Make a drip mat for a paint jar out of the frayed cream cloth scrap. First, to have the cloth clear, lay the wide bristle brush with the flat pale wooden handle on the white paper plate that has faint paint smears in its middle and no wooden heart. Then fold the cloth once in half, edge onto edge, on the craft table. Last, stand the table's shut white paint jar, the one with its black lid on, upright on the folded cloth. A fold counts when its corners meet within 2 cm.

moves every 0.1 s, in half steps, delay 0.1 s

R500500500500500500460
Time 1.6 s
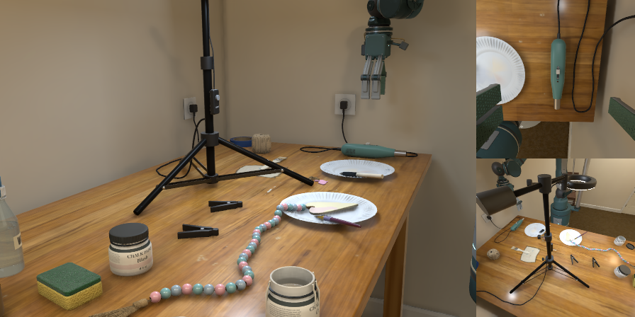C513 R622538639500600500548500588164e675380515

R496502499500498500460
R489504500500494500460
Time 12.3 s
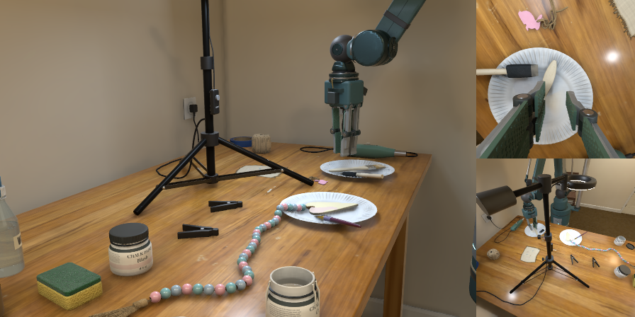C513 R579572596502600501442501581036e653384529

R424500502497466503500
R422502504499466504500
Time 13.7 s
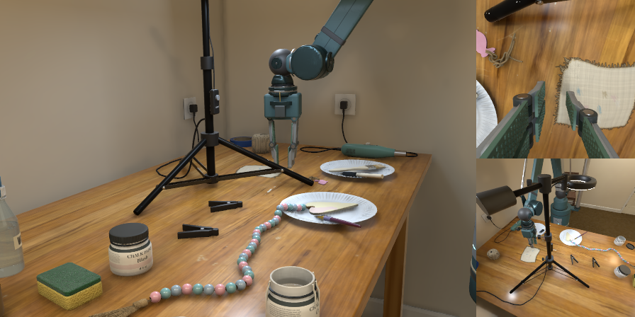C513 R537582597501600500404501529036e624395541

R500500500
hold
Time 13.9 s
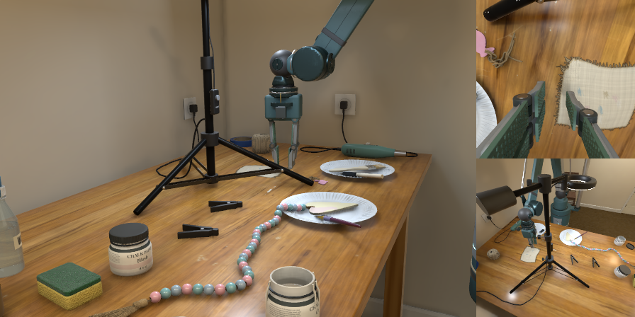C513 R537582597501600500404500529036e624395541

hold
R500504500
R499508499499498501500
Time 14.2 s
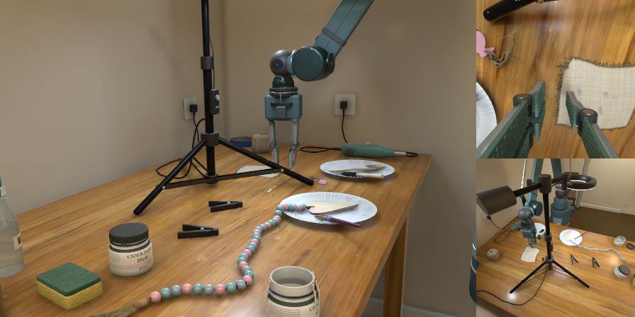C513 R537582597501600500404500529036e624395541

R499508499
R500508500
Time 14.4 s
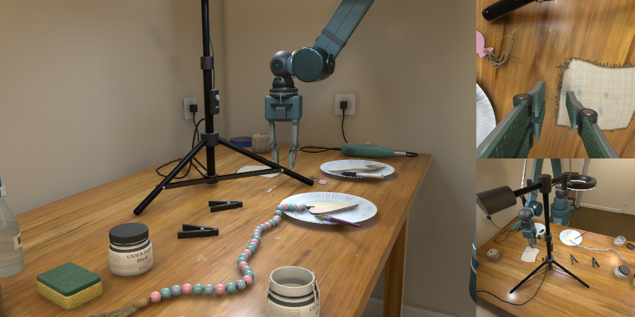C513 R537584597500600500404500528036e623395542

R500510500
R500510500
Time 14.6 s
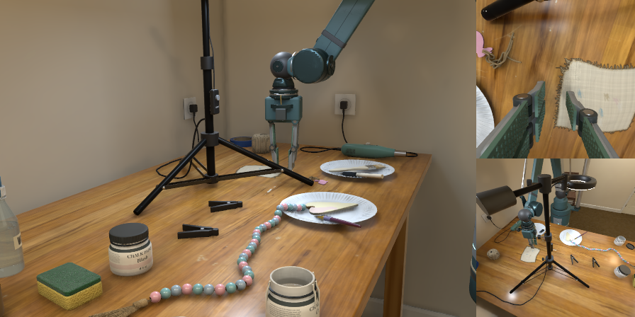C513 R537585597500600500404500528036e622396543

R501508499
R501508499
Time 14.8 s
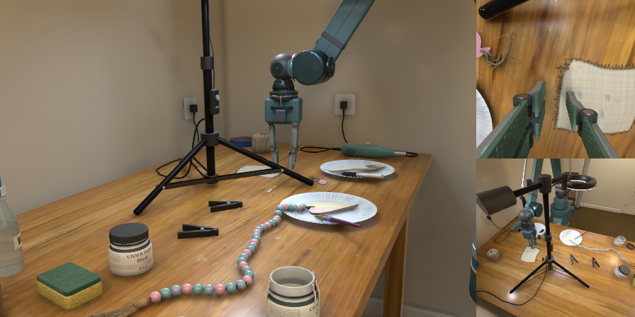C513 R537586597500600500404500528036e622396543

R500508500
R499508501
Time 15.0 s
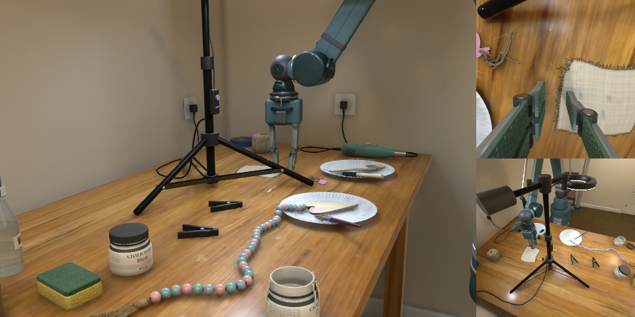C513 R537587597500600500404500528036e621396543

R500506500
R500500500
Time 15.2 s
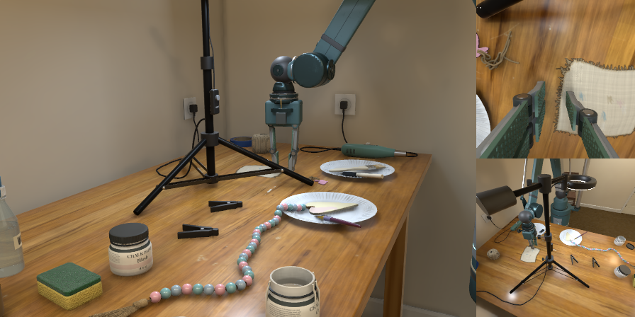C513 R537587597500600500404500528036e621396543

hold
hold
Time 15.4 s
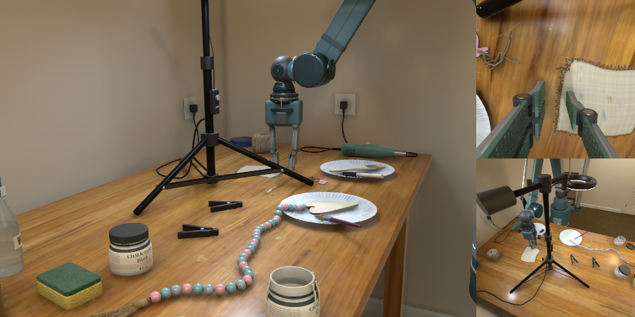C513 R537587597500600500404500528036e621396543

hold
hold
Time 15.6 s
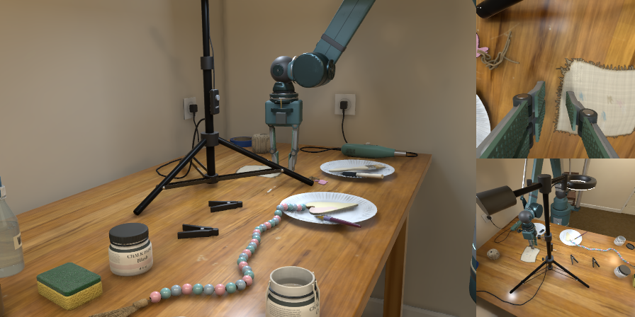C513 R537587597500600500404500528036e621396543

hold
R500502500
R500504500500500500464
R500506500
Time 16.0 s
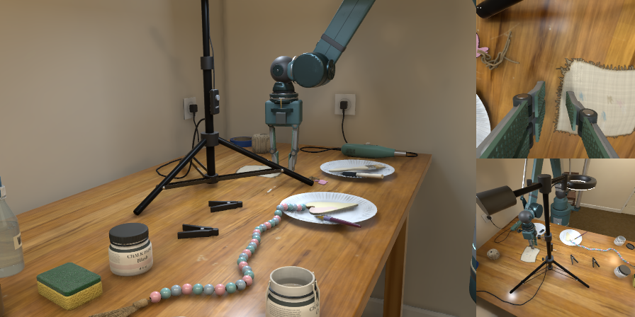C513 R537587597500600500404500528036e621396543

hold
hold
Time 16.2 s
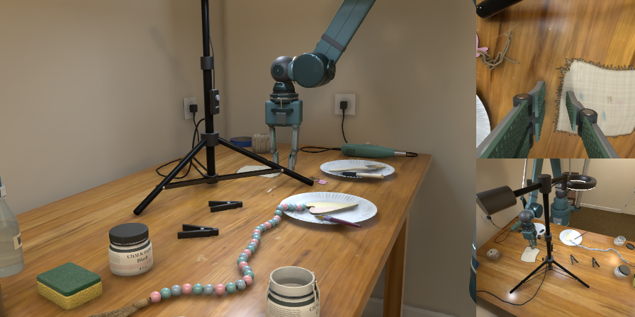C513 R537587597499600500404499528035e621396543

R500508500
hold
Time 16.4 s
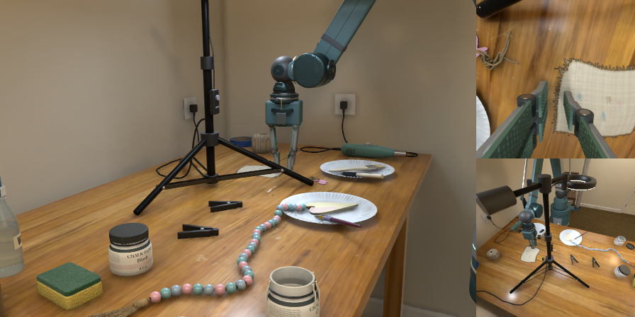C513 R537587597499600500404499528007e621397544

hold
hold
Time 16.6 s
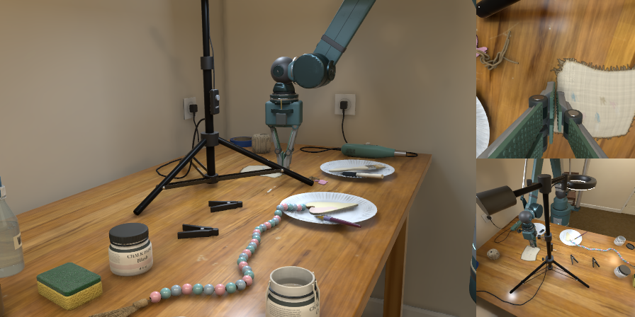C513 R537588597500600500404500528002e620397544

hold
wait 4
R496494501
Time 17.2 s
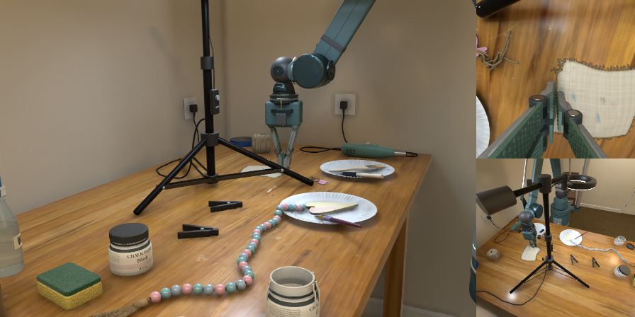C513 R537588597500600500404500528002e620397544

R489482503
R480468506
